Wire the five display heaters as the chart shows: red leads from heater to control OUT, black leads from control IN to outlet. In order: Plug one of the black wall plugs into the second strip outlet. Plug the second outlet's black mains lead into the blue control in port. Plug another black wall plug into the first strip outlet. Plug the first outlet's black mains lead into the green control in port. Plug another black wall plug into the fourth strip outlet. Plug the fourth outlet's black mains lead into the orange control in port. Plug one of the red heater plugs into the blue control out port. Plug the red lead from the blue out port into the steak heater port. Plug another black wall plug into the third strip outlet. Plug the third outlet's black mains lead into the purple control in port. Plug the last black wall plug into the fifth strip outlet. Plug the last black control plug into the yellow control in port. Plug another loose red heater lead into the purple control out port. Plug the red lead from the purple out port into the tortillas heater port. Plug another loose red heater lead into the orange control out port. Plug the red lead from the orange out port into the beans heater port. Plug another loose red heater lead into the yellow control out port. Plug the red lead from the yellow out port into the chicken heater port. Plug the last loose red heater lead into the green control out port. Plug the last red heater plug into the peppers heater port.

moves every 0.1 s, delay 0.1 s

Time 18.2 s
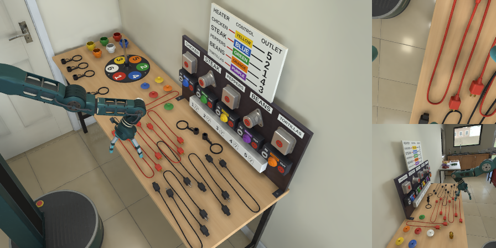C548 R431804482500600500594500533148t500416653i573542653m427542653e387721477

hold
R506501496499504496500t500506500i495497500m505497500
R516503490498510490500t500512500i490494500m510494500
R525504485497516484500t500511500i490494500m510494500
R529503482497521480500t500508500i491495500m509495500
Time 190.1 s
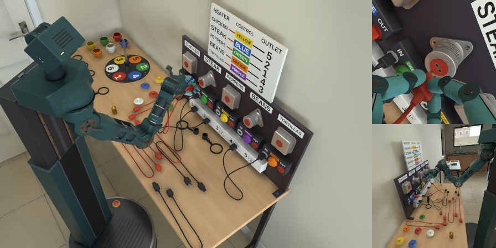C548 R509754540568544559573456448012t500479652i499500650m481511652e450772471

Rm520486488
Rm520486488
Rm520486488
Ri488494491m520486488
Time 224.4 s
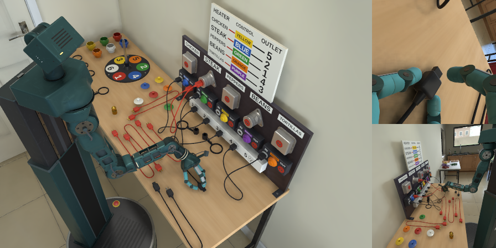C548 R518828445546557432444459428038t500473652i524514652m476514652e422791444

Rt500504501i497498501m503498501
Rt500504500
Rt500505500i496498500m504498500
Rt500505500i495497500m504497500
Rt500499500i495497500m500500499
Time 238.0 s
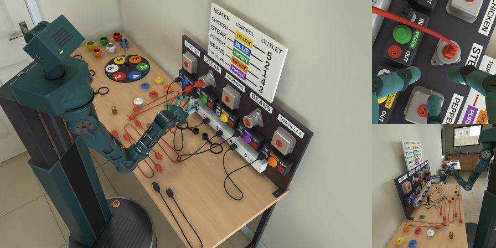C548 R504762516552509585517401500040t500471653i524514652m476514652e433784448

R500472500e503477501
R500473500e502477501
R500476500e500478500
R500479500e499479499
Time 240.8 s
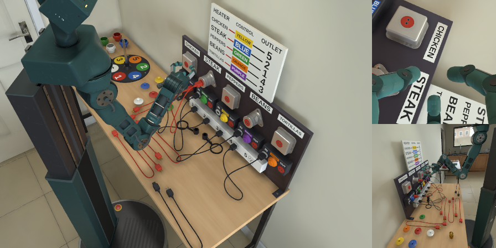C548 R497732543524509597516401505040t500471653i524514652m476514652e451755457

R500500501 B539503580
B538503579
B537503577
B536503573
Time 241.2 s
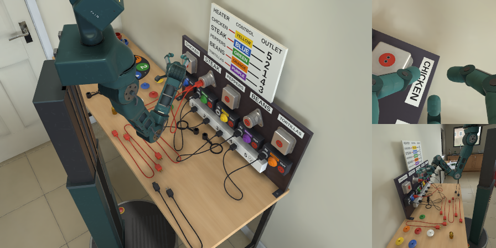C548 R487732562499509600515401509040t500471653i524514652m476514652e462755467

B533502568
B530502562
B526502555
B522502547
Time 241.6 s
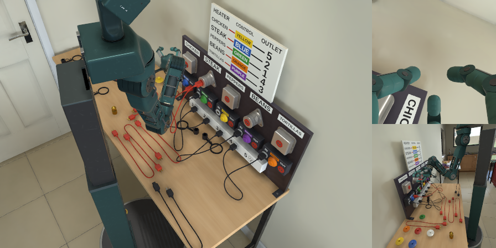C548 R474732576479509597512401512040t500471653i524514652m476514652e469755478

B518501536
R500499499 B513501526
R501499499501500500500 B508501516
hold
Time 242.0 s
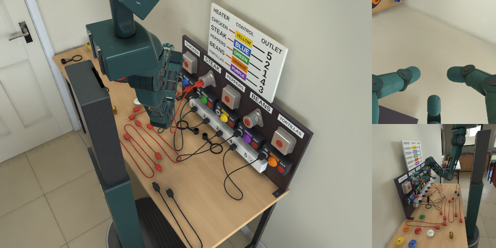C548 R466732583467509594511401513040t500471653i524514652m476514652e473755485

hold
hold
R499500499
hold
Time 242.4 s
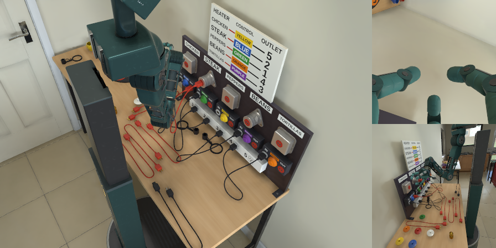C548 R465732582467508594511401512040t500471653i524514652m476514652e473755484

hold
hold
hold
R500501497500499499500 B500500500
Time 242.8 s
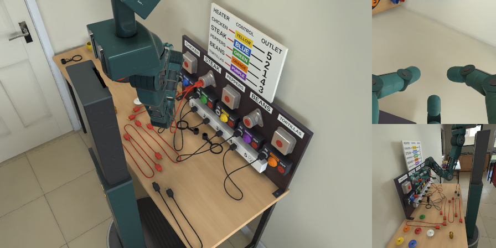C548 R465732583467508594511401512040t500471653i524514652m476514652e473755484

R502506485501495494500
R506512471501490489500
R508518458502485485500
R509520451503483484500
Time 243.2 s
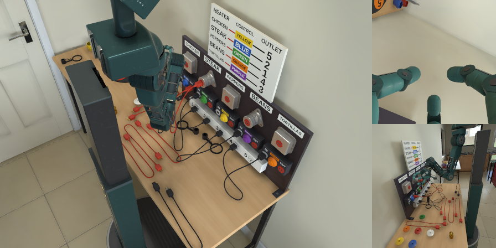C548 R466736574458511590499401512040t500471653i524514652m476514652e473757477

R509521448504484484500
R508521447504485484500
R507521448504485484500
R508522449504486485500
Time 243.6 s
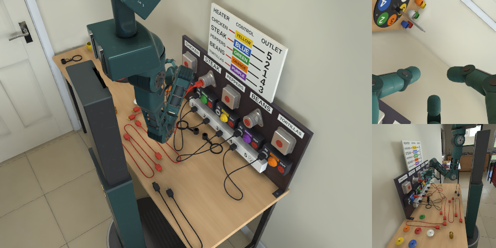C548 R470744554444517581476403504040t500471653i524514652m476514652e471760466

R509523451504489487500
R509524452503491488500
R511527453502492487500
R513529455500494486500
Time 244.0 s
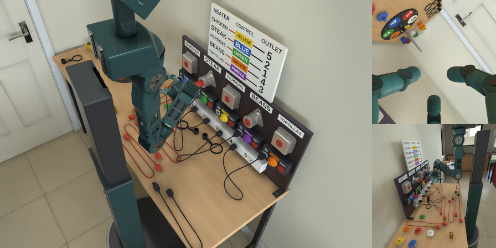C548 R473754533435525571458410493040t500471653i524514652m476514652e462760454

R516532457497496485500
R518535459493497486500
R519538460490498488500
R519539460488500491500
